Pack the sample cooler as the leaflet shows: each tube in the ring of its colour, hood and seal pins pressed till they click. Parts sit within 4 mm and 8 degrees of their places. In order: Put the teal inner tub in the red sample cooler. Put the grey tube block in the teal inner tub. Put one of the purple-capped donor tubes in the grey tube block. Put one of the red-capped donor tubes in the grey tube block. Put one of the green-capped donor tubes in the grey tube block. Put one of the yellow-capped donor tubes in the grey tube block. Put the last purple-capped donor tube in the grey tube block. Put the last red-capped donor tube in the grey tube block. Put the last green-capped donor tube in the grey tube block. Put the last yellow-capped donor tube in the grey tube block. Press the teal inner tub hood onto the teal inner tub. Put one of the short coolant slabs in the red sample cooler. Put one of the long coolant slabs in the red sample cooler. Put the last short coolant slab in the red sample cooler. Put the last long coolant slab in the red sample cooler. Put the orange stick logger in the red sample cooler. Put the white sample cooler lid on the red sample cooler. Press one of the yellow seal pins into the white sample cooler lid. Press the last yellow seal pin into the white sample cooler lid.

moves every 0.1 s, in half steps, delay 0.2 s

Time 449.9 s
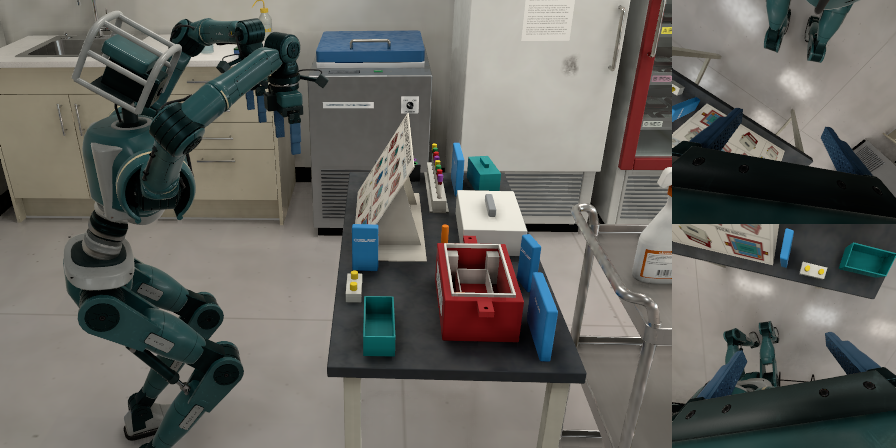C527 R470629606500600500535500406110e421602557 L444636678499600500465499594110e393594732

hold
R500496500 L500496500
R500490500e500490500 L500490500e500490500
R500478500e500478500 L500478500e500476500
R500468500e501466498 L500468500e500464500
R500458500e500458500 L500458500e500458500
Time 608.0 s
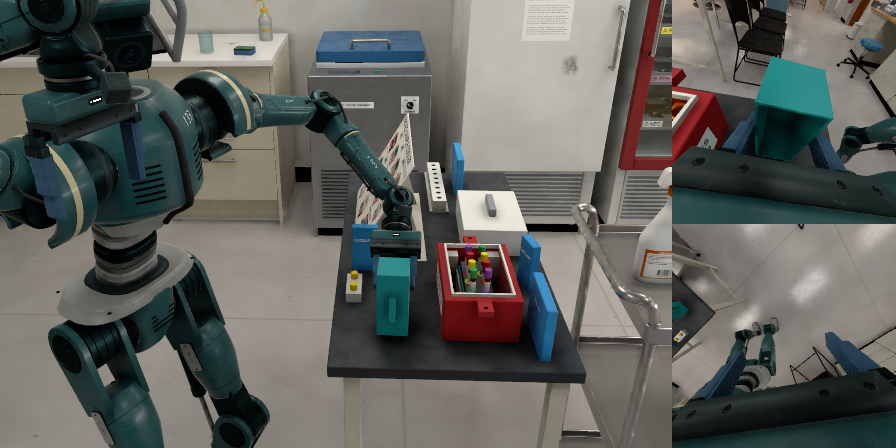C527 R429576425500600500449500414110e360549432 L526690546489550414401500513066e488621639

L500512500
L500522500
L500526500
L500520500
L502516501
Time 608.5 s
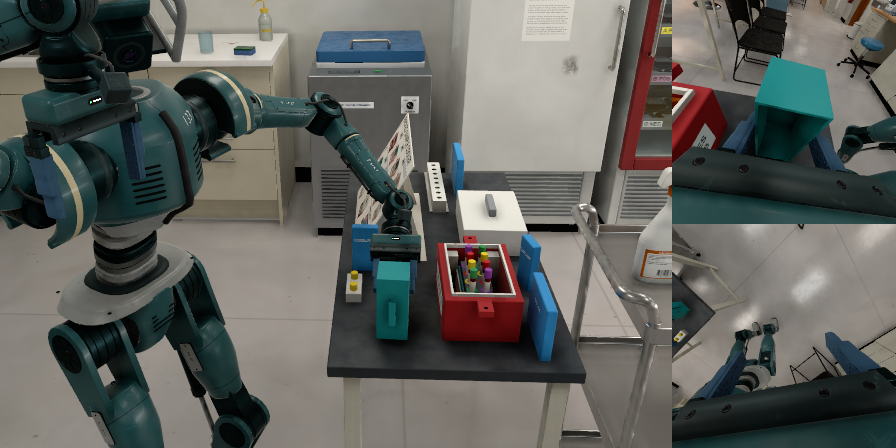C527 R429576425500600500449500414110e360549432 L526693546489550414401500513066e489622638

L500512500
L500512500
hold
hold
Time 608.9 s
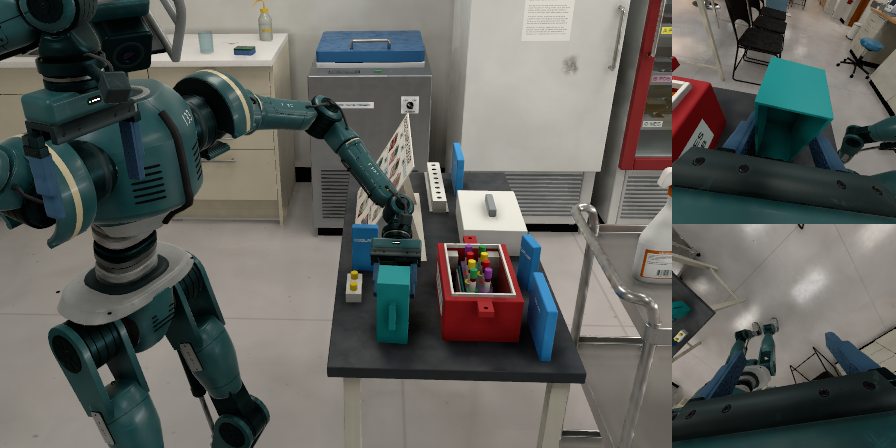C527 R429576425500600500449500414110e360549432 L526695546489549414401500513066e489624637

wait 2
L500506500
L500502500
L500500500
L500500500501500498529
hold
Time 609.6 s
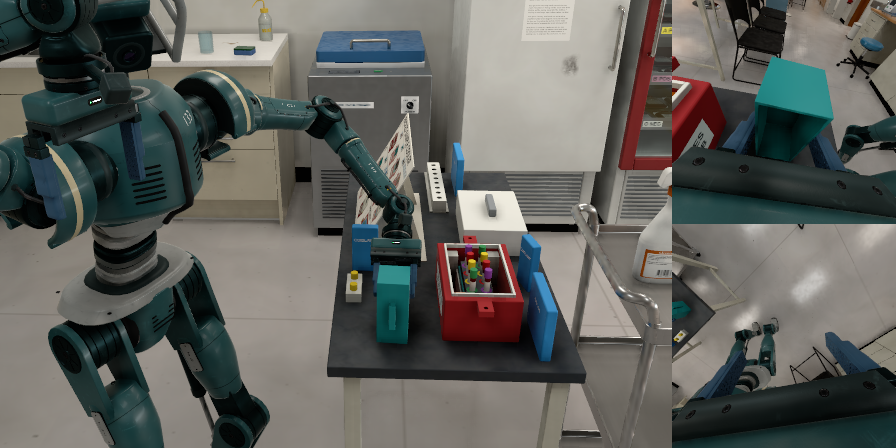C527 R429576425500600500449500414110e360549432 L526695546489549414401499513066e489624637

hold
hold
hold
hold
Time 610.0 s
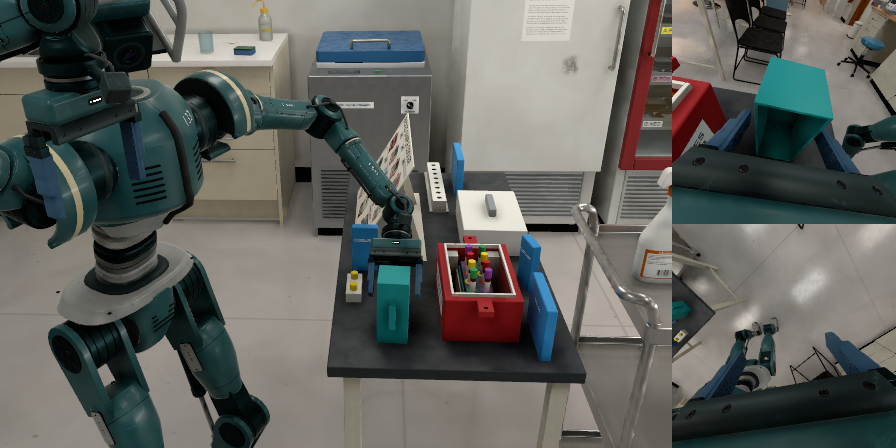C527 R429576425500600500449500414110e360549432 L526695546489550414401500513093e489624637

L500500500503500499500
L498500499509500500500
L499498497516500499500
L498498495526500497500
L500496496533500497500
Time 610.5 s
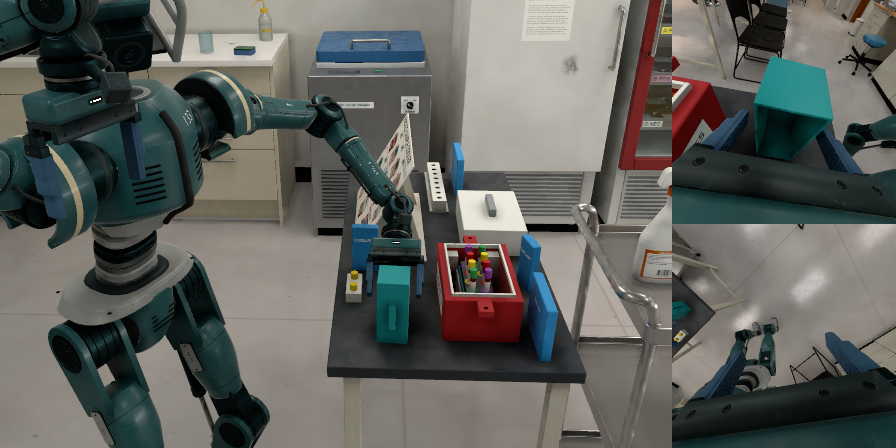C527 R429576425500600500449500414110e360549432 L526695546489552415401500513095e489623637

L500494496536500496500e518468491
L500494496538500495500
L500494496538500495500
L500494496538498495500
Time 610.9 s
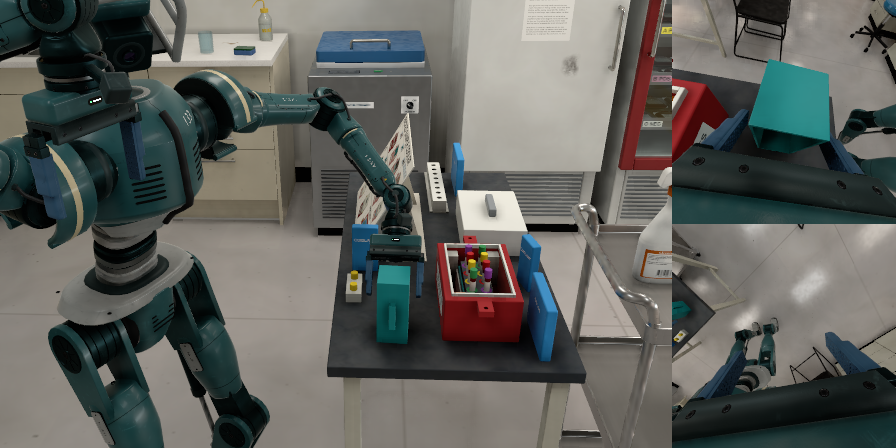C527 R429576425500600500449499414110e360549432 L526694545490569428401500513095e492618637

L499494497538498495500
L500492496540500496500
L502492496540500496500
L502492496538498495500e533486456
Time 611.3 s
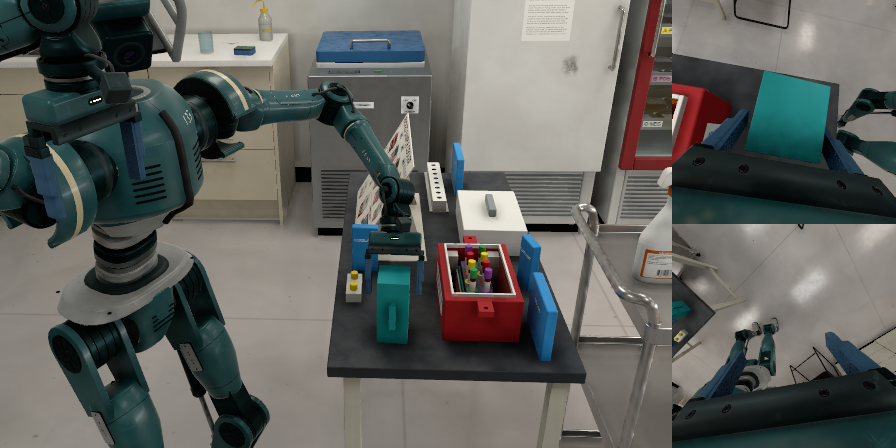C527 R429576425500600500449499414110e360549432 L526693544493586450401500513095e496614632

L501494498538498495500
L501494498538500495500
L499498497540500496500
L499500497538500495500
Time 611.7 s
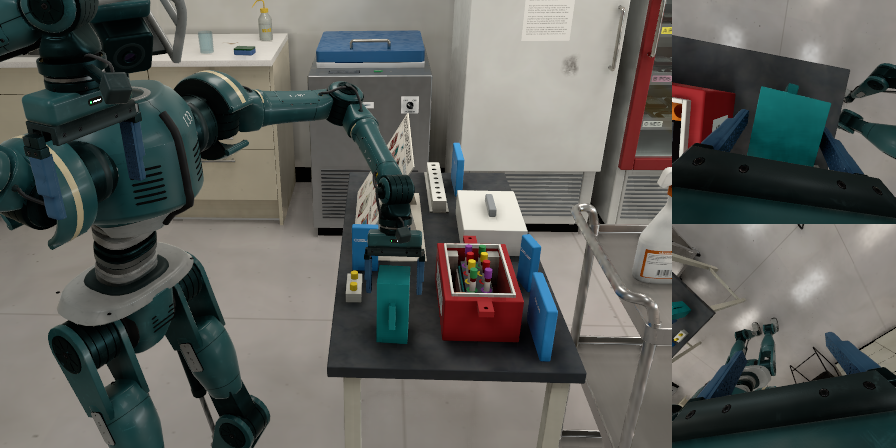C527 R429576425500600500449500414110e360550432 L526691543497597476401500513095e503612624

L499500497538500497500
L499498497538500497500
L499498497538500495500
L499498497538500495500
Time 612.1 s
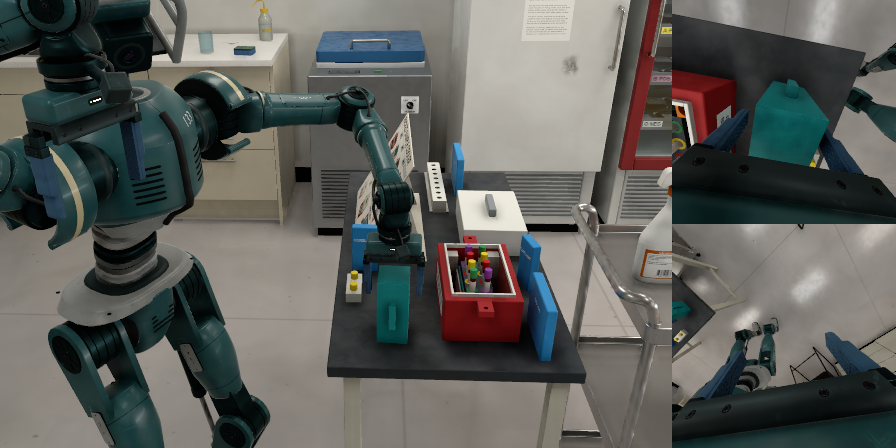C527 R429576425500600500449500414110e360549432 L526691543501600504401500513095e509611611

L499498497540498496500
L500498496538498495500
L499498497538500497500
L499496497535500497500
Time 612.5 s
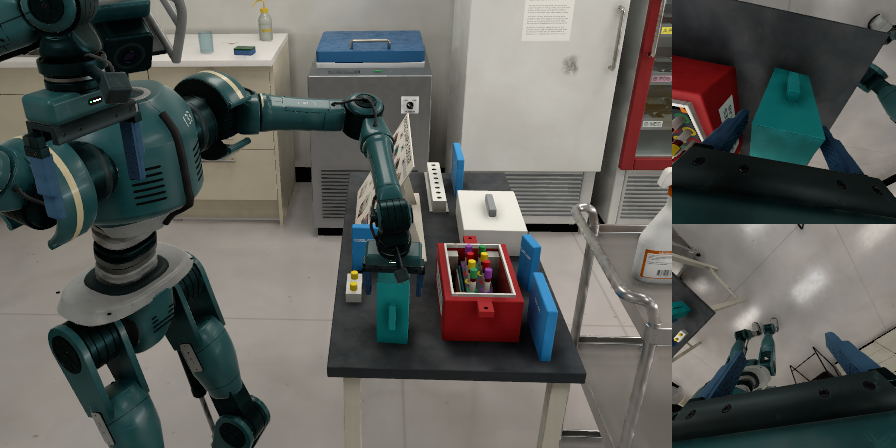C527 R429576425500600500449499414110e360549432 L526690543504595531401500513095e513611595

L497496496529500497500
L497496496520500497500
hold
hold
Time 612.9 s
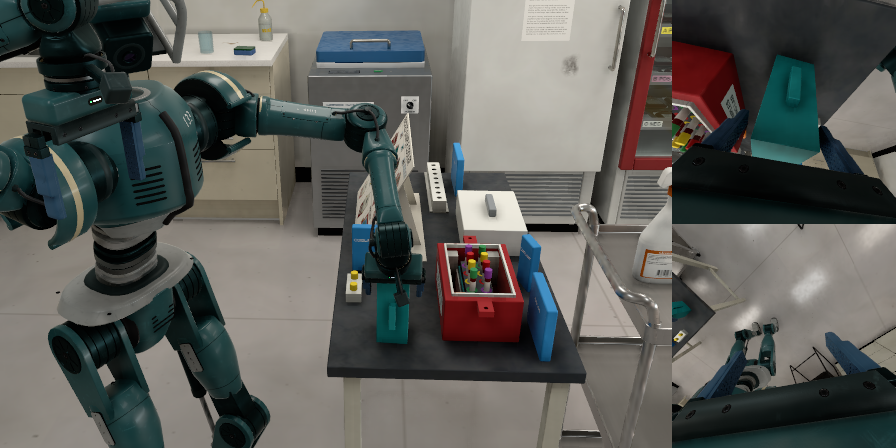C527 R429576425500600500449499414110e360549432 L526690542507584554401500513095e513613581

L502502501
hold
hold
hold
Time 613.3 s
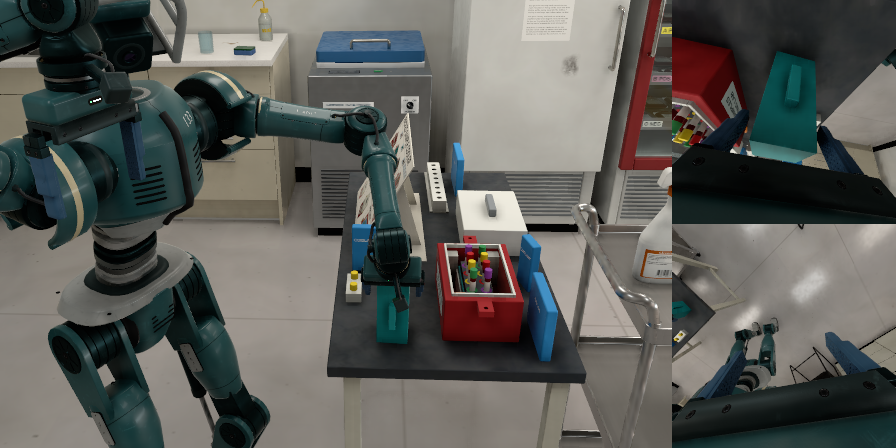C527 R429576425500600500449500414110e360549432 L526689542507582557401500513095e513613579

L500500500500500500460
L500500500500500500460
L500500500500500500460
L500500500500500500460
L500500500500500500460
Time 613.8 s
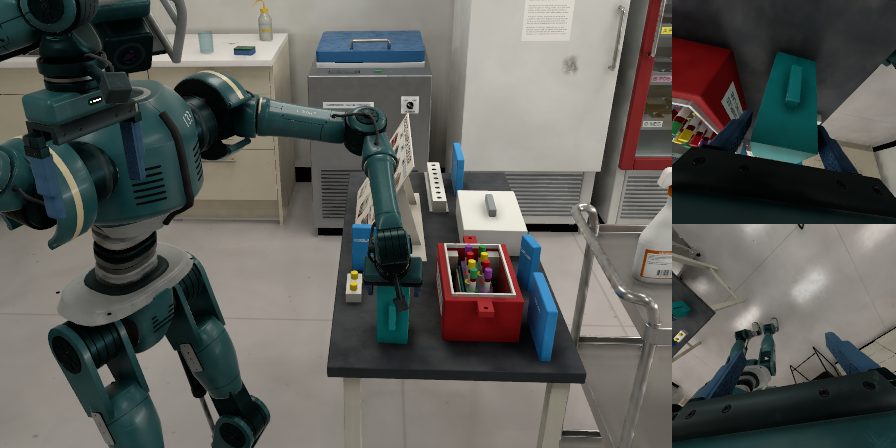C527 R429576425500600500449500414110e360549432 L526690542507582557401500513080e513613579

L500500500500500500490
L500500500500500500490
L500500500500500500490
L500492500
L500478500
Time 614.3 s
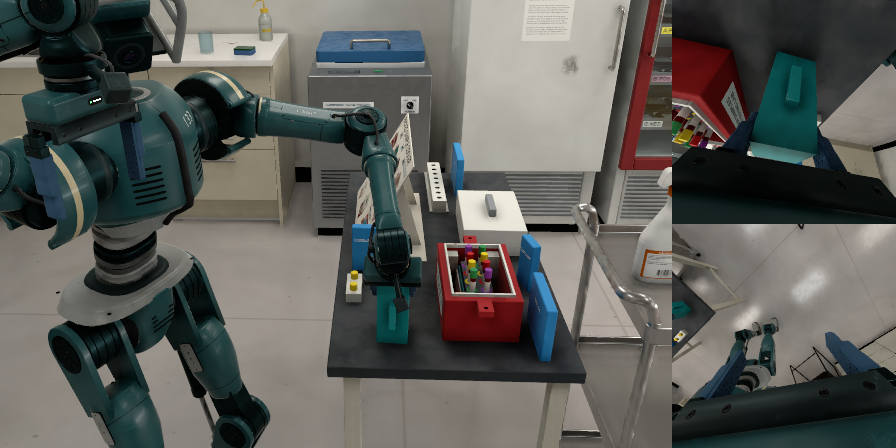C527 R429576425500600500449500414110e360549432 L526690542507582557401500513066e513613579

L500468500493500501500
L499468502483500503500
L500480504473500504500
L502494505467500503500
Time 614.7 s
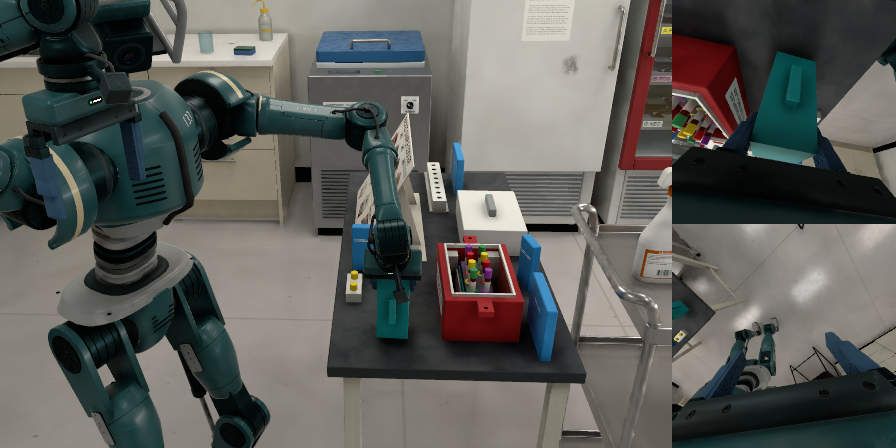C527 R429576425500600500449500414110e360549432 L526685542507584554401500513066e514611581

L503504504464500504500
L501506503464502504500
L499504502464502504500
L501504503462500505500
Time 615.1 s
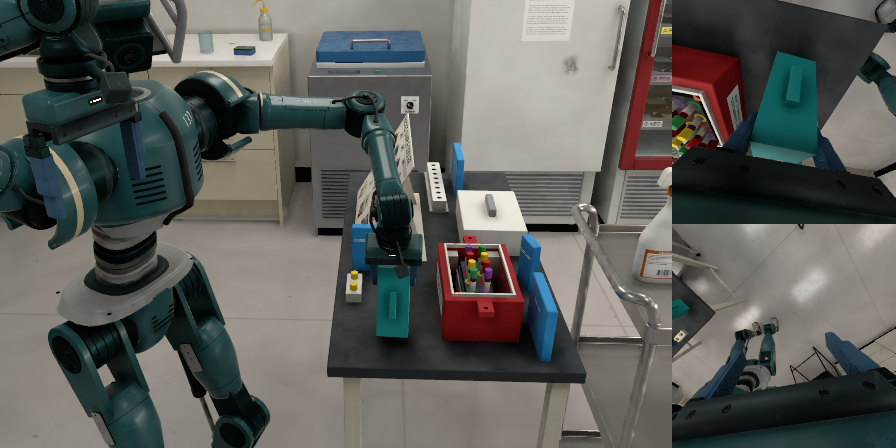C527 R429576425500600500449500414110e360549432 L526684543504594533401500513066e513609594

L501504503462500505500
L500504504463500506500
L499502502464500504500
L500504504464500504500
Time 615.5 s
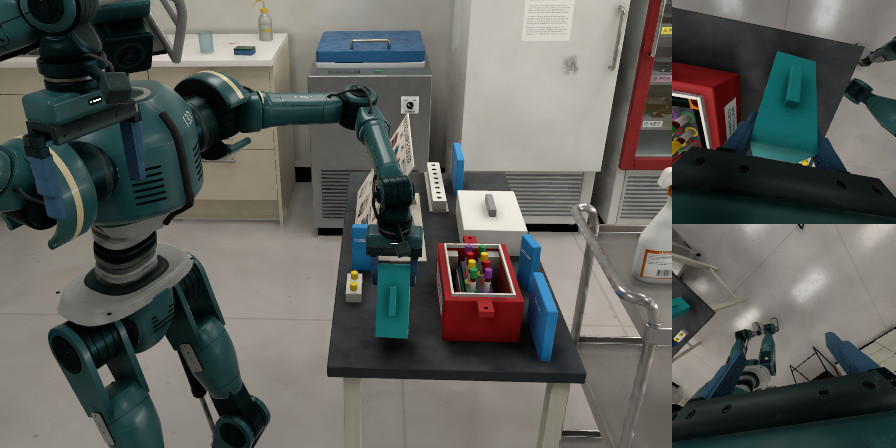C527 R429576425500600500449500414110e360549432 L526685543501600506401500514066e510610609

L501506503462500503500
L500512504462500505500
L500518504463500506500
L500522504463500506500
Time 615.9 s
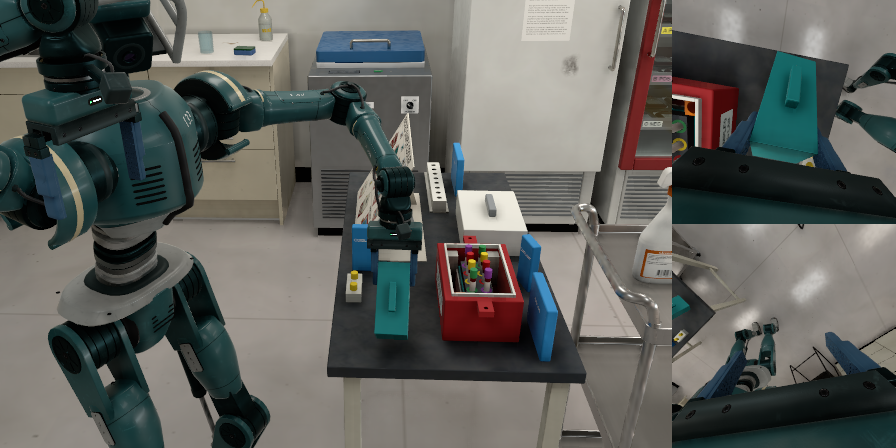C527 R429576425500600500449500414110e360549432 L526686544497598479401500513066e504611622

L501522503463500506500
L500522504463500506500
L499522506462500503500
L500520504462500503500
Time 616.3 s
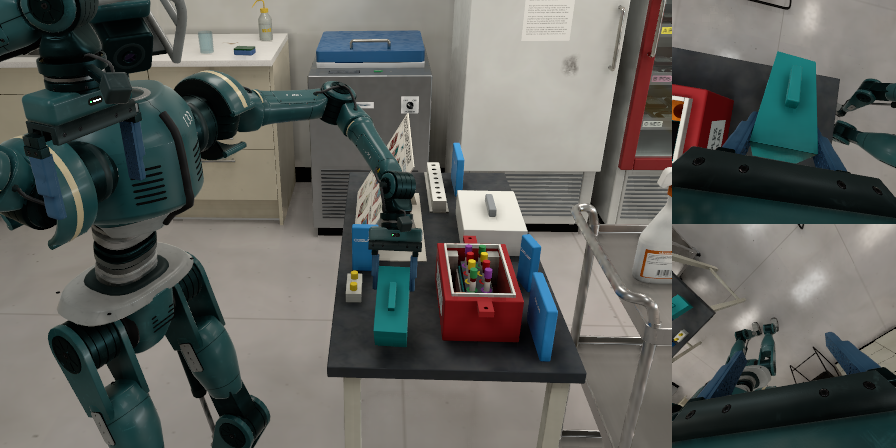C527 R429576425500600500449500414110e360549432 L526691544493589454401499513066e498613631

L502520505463500506500
L502520505463500506500
L501524507467500503500
L502528505470500501500
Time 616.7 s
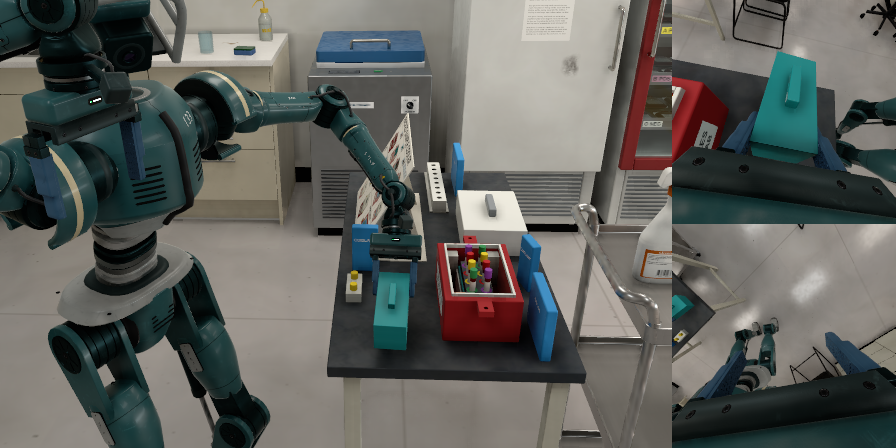C527 R429576425500600500449500414110e360549432 L526695545489573432401498513066e493617635

L499530502479500501500
L499532502488500501500
L500524500493500501500
L500512500
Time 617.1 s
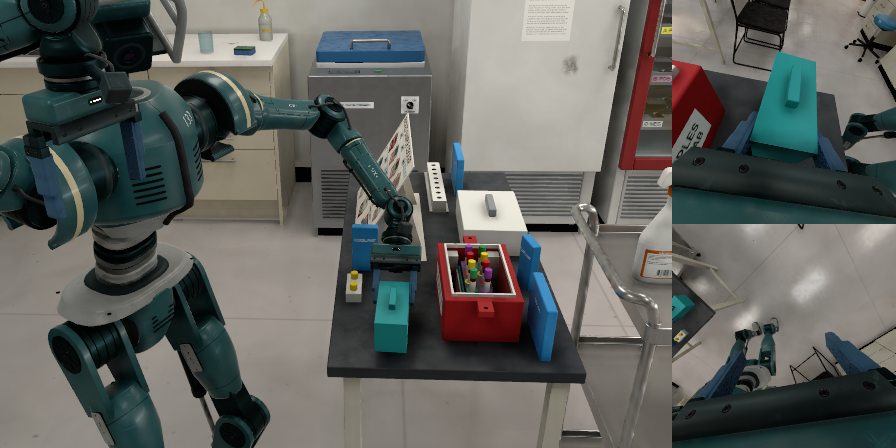C527 R429576425500600500449500414110e360549432 L526701546489559420401499513066e491623636

hold
L500500500
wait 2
L500506500
L500514500
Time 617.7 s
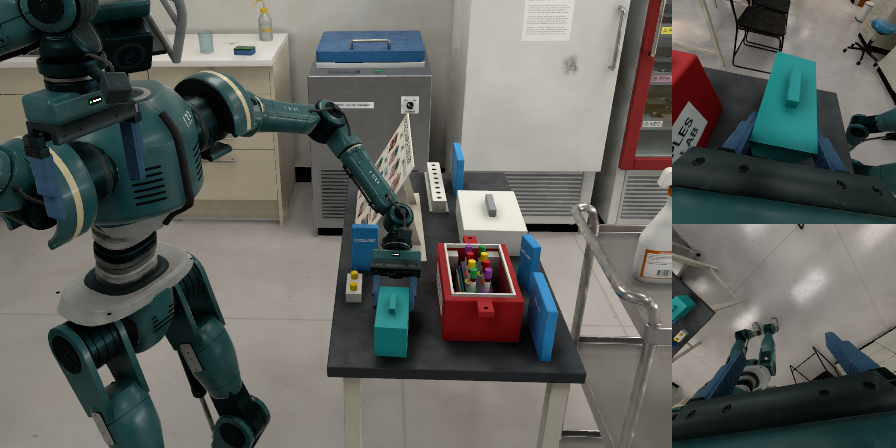C527 R429576425500600500449500414110e360549432 L526704546489558419401499513066e491626635

L499516502
L500512500
hold
L500502500501500498500
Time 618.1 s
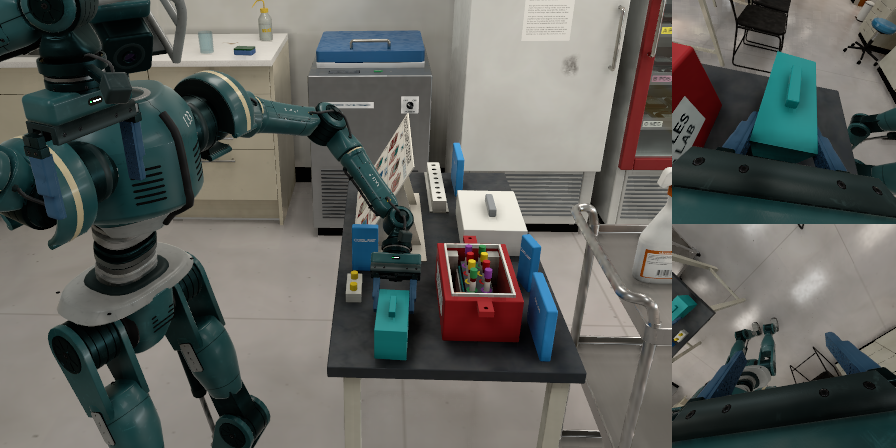C527 R429576425500600500449500414110e360549432 L526706547489558419401499513066e491627634

hold
L499502502503500499500
hold
hold
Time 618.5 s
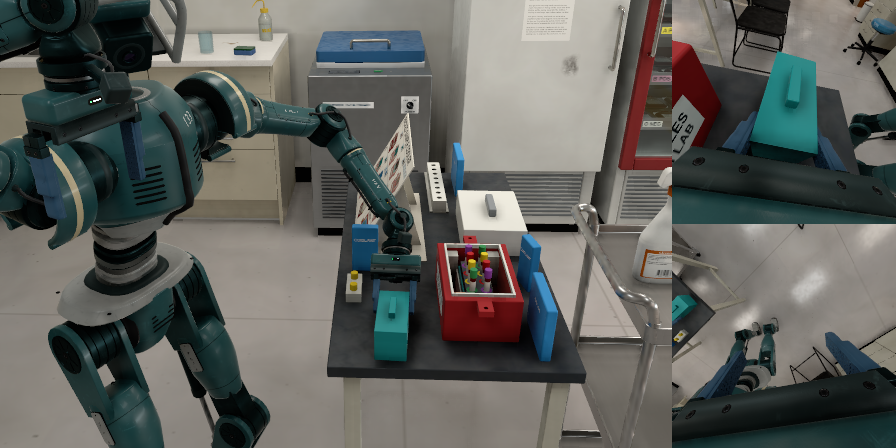C527 R429576425500600500449500414110e360549432 L526707546489557419401499513066e491628634

L500504500503502499528
hold
L500500500
hold
hold
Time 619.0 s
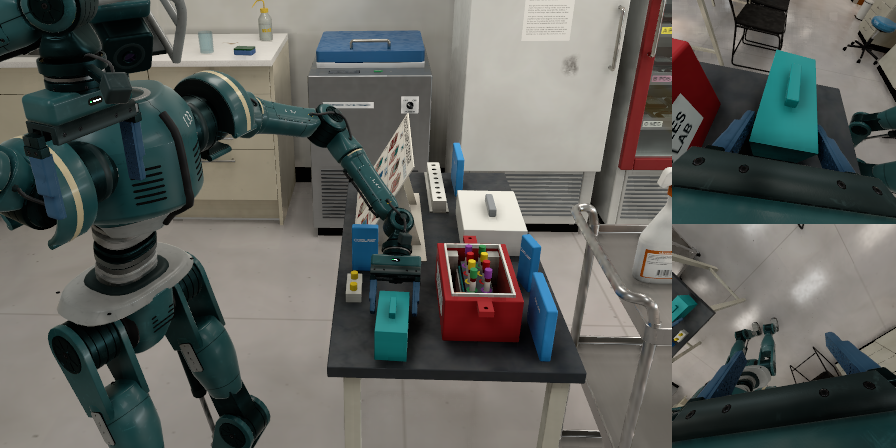C527 R429576425500600500449500414110e360549432 L526707546488558419401499514084e491628633

hold
hold
L501494498507500499500
L500484496514500498500e512470499
L498474495524500497500
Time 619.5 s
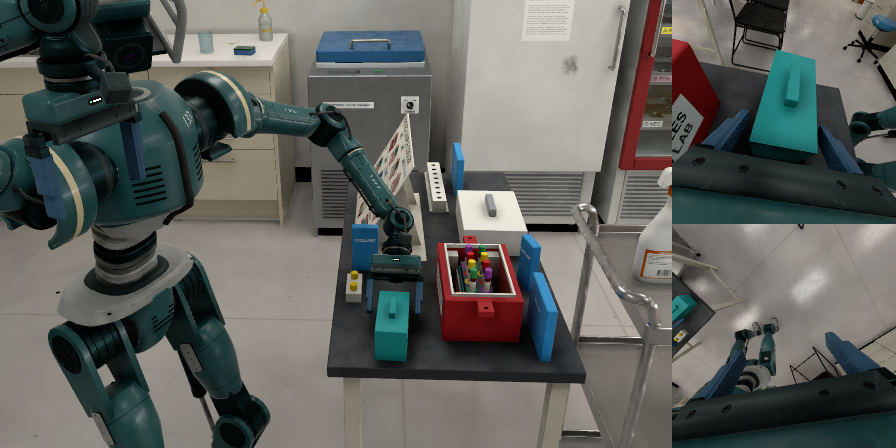C527 R429576425500600500449500414110e360549432 L526707547489559420401499514094e491628633

L498468495531500496500
L499464493537500494500
L500464491538500495500
L500470491538500495500
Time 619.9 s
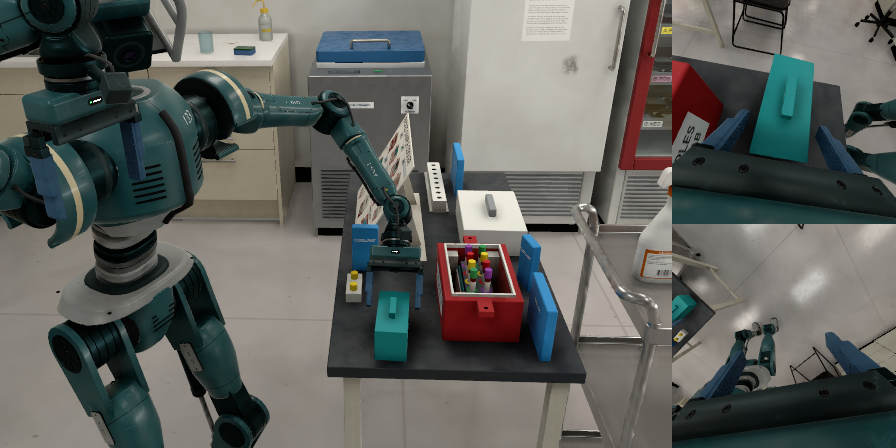C527 R429576425500600500449499414110e360549432 L526701545490573432401500514094e494620634

L499478488540500496460
L498484486540498496460
L499486484539498493460
L499486484538498495460
